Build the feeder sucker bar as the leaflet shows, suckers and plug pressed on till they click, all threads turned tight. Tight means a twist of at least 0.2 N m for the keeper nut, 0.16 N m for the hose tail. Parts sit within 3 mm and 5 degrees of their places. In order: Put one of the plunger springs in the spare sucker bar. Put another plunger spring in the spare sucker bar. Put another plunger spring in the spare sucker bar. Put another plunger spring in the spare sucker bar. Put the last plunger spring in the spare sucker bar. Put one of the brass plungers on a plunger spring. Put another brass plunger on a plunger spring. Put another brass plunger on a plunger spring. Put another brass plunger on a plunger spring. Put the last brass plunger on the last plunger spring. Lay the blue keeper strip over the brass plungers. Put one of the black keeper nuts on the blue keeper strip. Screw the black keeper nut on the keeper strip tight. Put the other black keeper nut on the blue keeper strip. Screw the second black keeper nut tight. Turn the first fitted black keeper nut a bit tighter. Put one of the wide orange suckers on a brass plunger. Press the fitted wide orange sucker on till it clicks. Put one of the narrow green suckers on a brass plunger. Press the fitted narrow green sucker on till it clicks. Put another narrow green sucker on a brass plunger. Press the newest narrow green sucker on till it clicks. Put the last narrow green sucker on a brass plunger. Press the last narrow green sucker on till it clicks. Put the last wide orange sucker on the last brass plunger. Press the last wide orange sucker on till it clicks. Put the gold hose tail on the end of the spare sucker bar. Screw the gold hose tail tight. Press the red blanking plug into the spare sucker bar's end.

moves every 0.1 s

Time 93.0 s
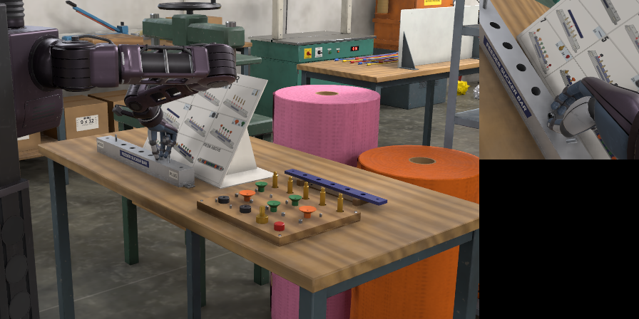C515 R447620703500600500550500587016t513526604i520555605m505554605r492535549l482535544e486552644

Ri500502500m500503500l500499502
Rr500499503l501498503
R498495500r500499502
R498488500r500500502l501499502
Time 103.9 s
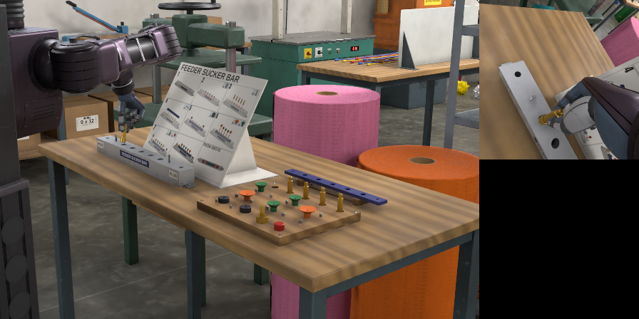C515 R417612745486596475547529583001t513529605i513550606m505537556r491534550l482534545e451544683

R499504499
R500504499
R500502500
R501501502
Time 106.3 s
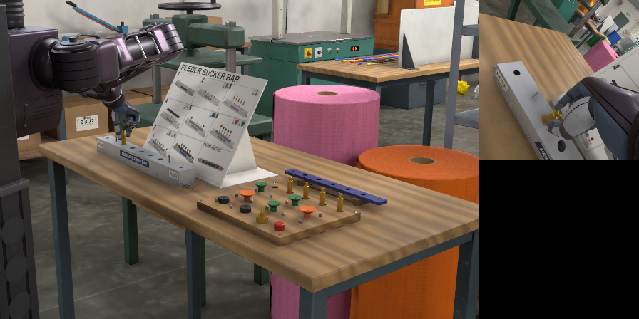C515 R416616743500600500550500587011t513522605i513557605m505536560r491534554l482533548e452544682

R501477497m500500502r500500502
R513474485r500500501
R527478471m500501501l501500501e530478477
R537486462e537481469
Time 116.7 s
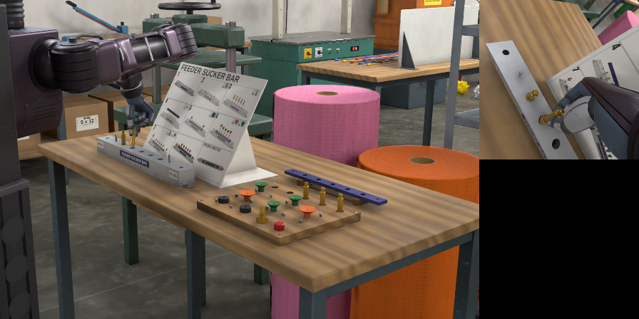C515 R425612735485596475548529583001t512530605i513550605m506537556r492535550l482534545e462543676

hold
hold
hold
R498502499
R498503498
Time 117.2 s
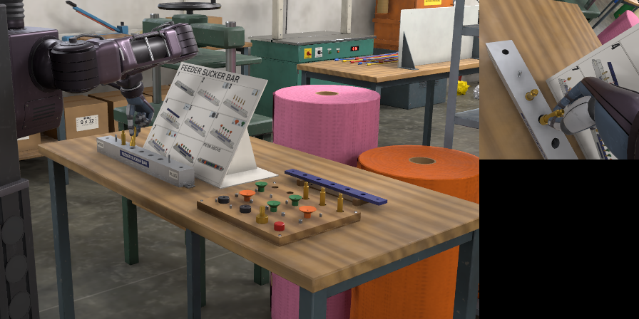C515 R425612735485596475548529583001t512530605i513550605m506537556r492535550l482534545e462543676

R498503499
R499502501
R500501503
R501501503501500499500
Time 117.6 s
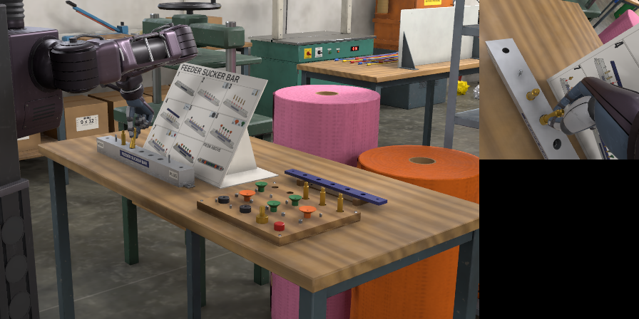C515 R425613735485596475548529583001t512530605i513550605m506537556r492535550l482534545e461544676

R499500499507500495500e500493499
R496501494513500492500
R494501490517500490500
R494503490517500490500
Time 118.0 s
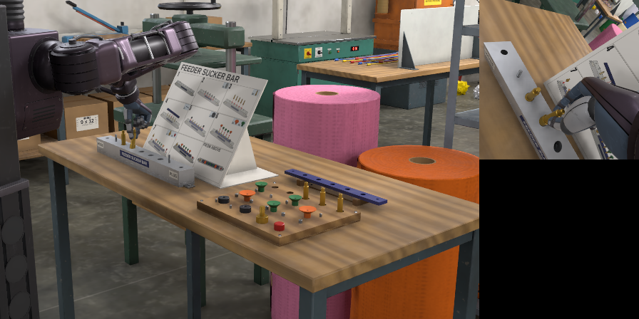C515 R425614735492599487549515586001t512530605i513550605m506537556r492535550l482534545e462542675

R495505494512500494500
R496506497
hold
R499501499
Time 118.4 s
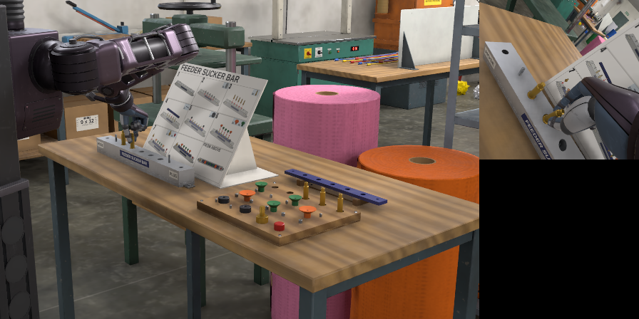C515 R424616733500600500550500587001t512530605i513550605m506537556r492535550l482534545e462544675

hold
hold
Rt501503499i501496499
Rt499500500i500499500
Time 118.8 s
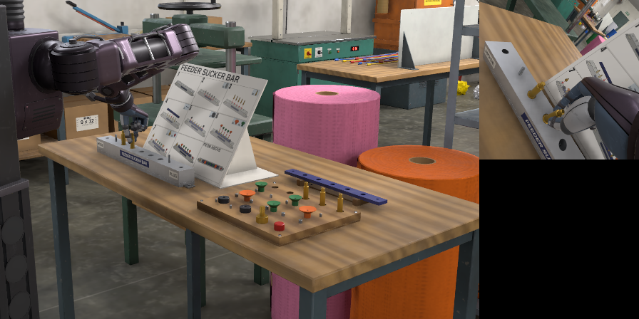C515 R424616733500600500550500587001t512529605i513550605m506537556r492535550l482534545e462544675

Rt500498500i500502500
Rt500496500i499504500
Rt500493500i499506500m500500502r500500501l500500501
Rt500495500r500500502
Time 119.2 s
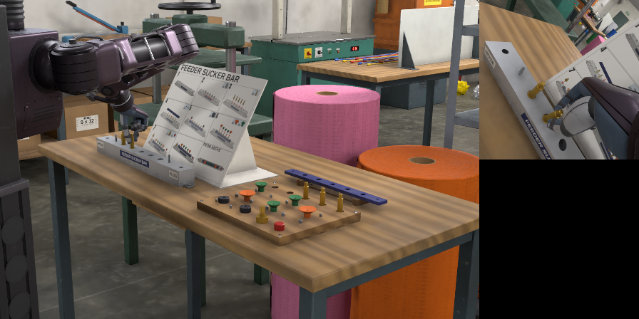C515 R424616733500600500550500587007t512525605i513554606m506537556r492535550l482534546e462544675

Ri500502500
Rm500500502r500500502l500500501
Rl500500501
Rr500500502l500500501
R499494500m499500502l500500501
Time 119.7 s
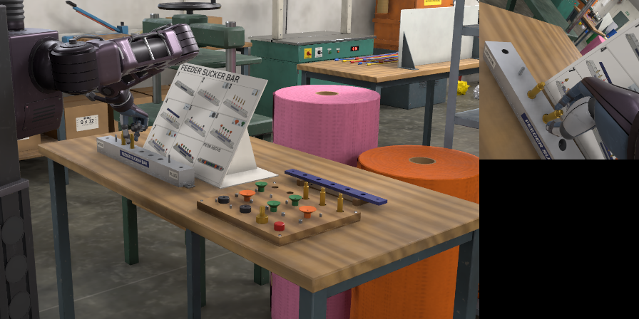C515 R424616733500600500550500587011t512522605i513556606m506537559r492535553l481534547e462544675

R499483500r500500502l500500501e501484498
R507476492l500500501e504471493
R521477478m500500502r500499502l501499502e517469480
R533485465r500499501
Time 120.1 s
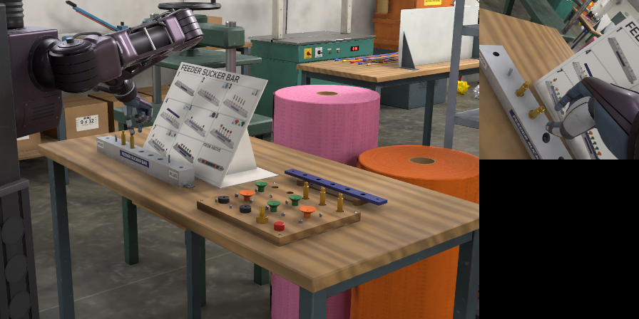C515 R429608728500600500550500587011t512522605i513556606m505536561r492534555l482533549e465535672

R539492460m500500502
R540498459
R540501459
R539501459
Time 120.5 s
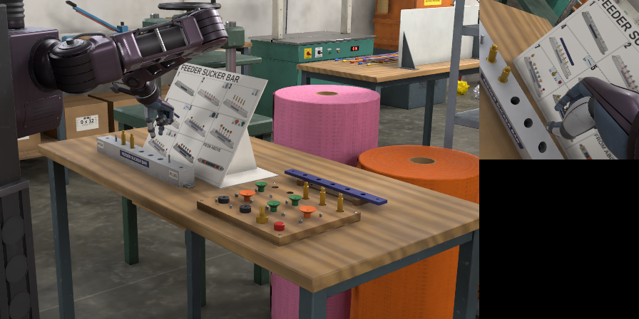C515 R446607711499600500550500587011t512522605i513556606m505536562r492534556l482533550e480533654

R538501459499501499500
R537501458
R536501457e522515432
R536501457500501500500e516523427
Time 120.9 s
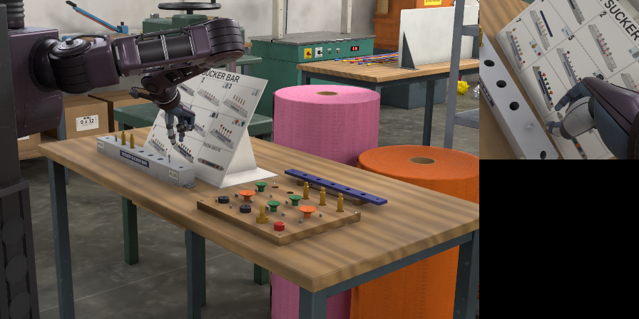C515 R459608696500600500550500586011t512522605i513556606m505536562r492534556l482533550e490537630

R536502456e509526423
R536502455
R535501455
R534501455
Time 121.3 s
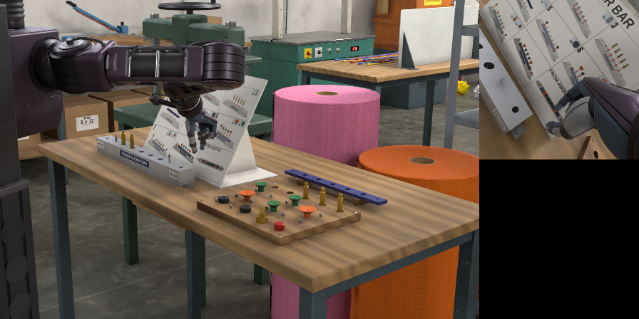C515 R476608676500600500551500586011t512522605i513556606m505536562r492534556l482533550e491546599

R534501455
R536501456
R538501458
R541502461500501499500
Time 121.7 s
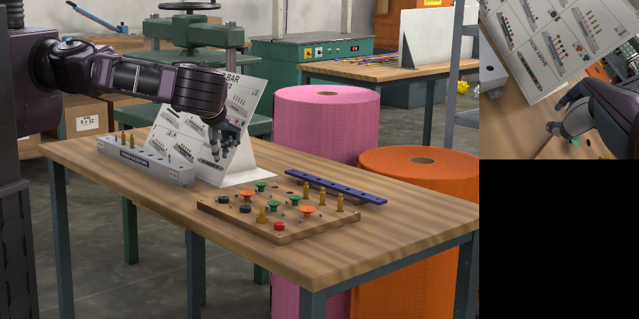C515 R491609659499600501551500586011t512522605i513556606m505536562r492534556l482533550e481553574

R543502464
R546501469
R550501473499500500500
R552501479
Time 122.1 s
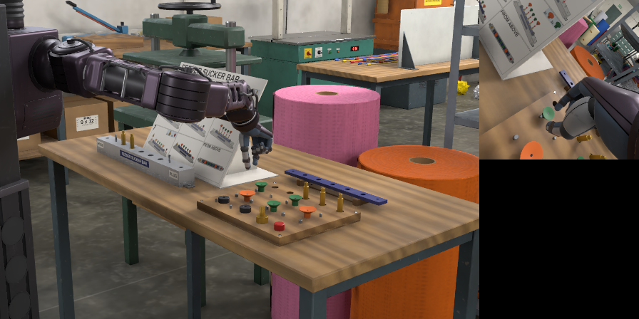C515 R510610646499600500552500585011t512522605i513556606m505536562r492534556l482533550e474554565

R554502483e507499509
R554503488e511499514
R555504489
R547507491
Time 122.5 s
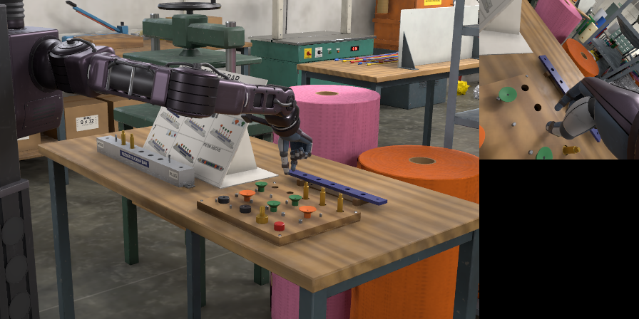C515 R529611641499600500552500585011t512522605i513556606m505536562r492534556l482533550e478553570

R533511494
R519510497
hold
R501501500
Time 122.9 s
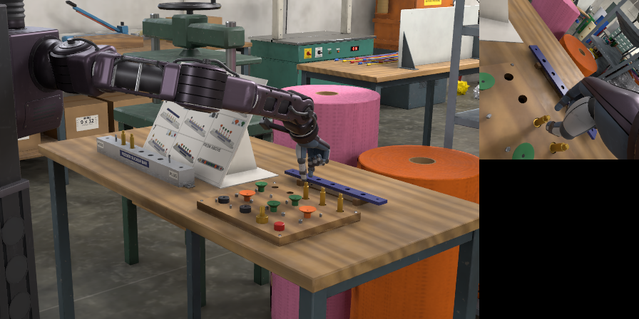C515 R539614639500600500552500586011t512522605i513556606m505536562r492534556l482533550e482552575

hold
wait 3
R498499501
R498499502
hold
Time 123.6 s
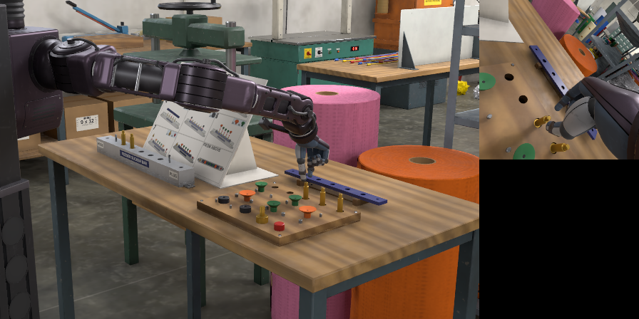C515 R539614639500600500552500585011t512522605i513556606m505536562r492534556l482533550e482552575

hold
hold
R499505500
R499511500
R499516500
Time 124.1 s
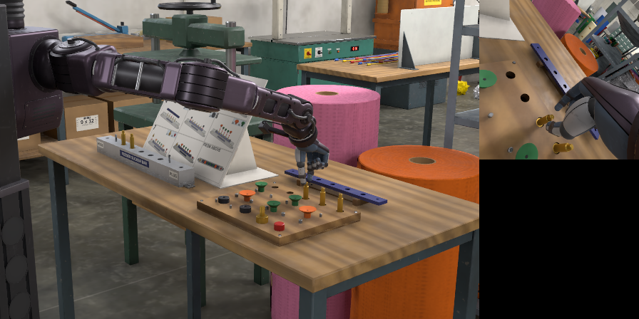C515 R539617639500600500552500586011t512522605i513556606m505536562r492534556l482533550e482552576

R499516501
R499513501
R498510501
R498505500
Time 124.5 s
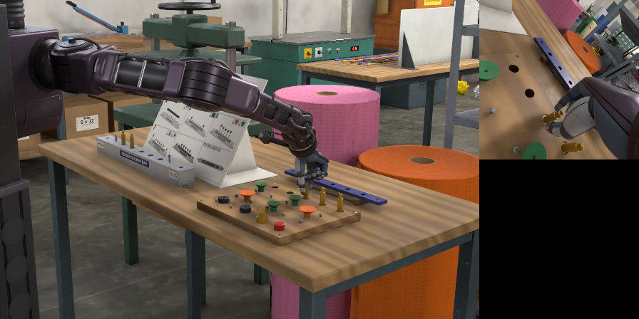C515 R539623639500600500552500586011t512522605i513556606m505536562r492534556l482533550e483552578

hold
hold
Rt500506500i500494500
hold
Rt500506500i500493500
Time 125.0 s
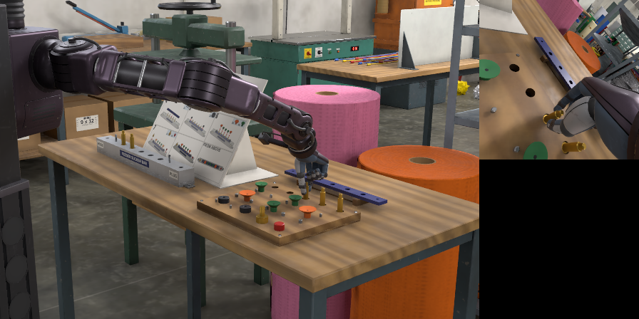C515 R539623639500600500552500585004t512527605i513551606m505536562r492534556l482533550e483552578

Rt501506500i501493500
Rt501504500
Rt501505498i501494498m500500499r500500499
Rt501507497i501493496m500500497r500500497l500500498
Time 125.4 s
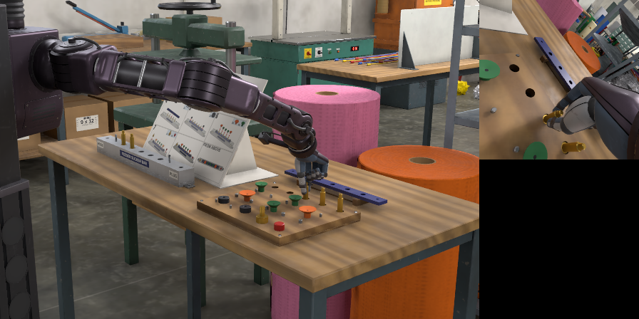C515 R539623639500600500552500585002t513528605i513549606m505537562r492534555l482533550e483552578

Ri501493497
Ri501494498m500500497
Rt500506498m500500497r500500498l501500498
hold
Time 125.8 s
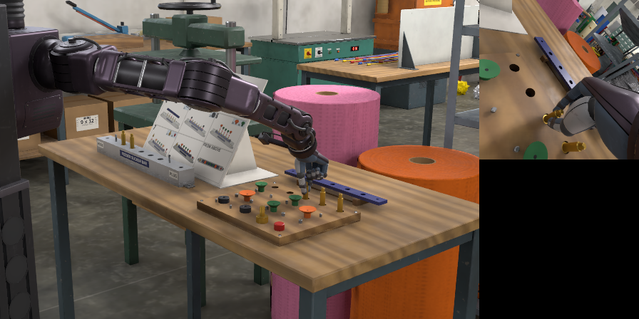C515 R539623639500600500552500585002t512528604i513549606m505537558r492534552l482533547e483552578

hold
R499487501m500500498r500501498l500501499
R497474501
R486464504
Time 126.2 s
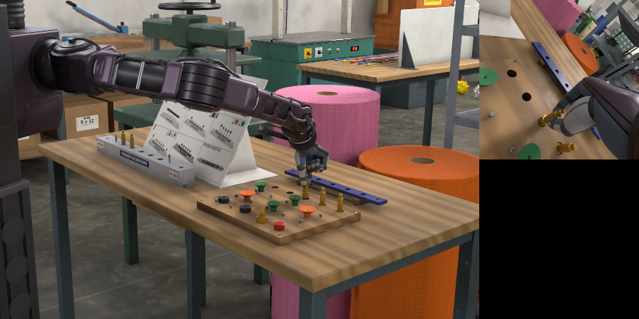C515 R539618640500600500552500585002t512528604i513549606m505537556r492534550l482534546e482552576

R473462508499500500500
R459471513498500501500
R448484516497500502500
R442494518497500502500e492502489
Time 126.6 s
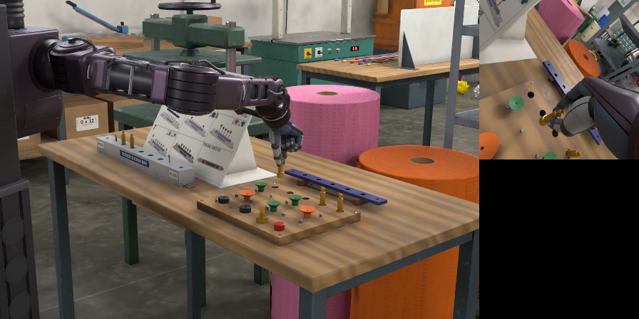C515 R521607644499600497552503585002t512528604i513549606m505537556r492534550l482534546e478552569

R442497519497500502500e495505494
R443498522497499503500
R444498526497499503500
R446498530496499503500
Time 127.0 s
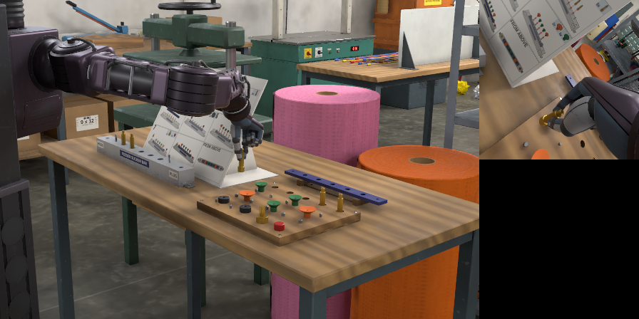C515 R499606653496600493551508585002t512528604i513549606m505537556r492534550l482534546e478553569

R448498534496500503500
R451498537496500503500
R453498540496500503500
R456497543496499503500
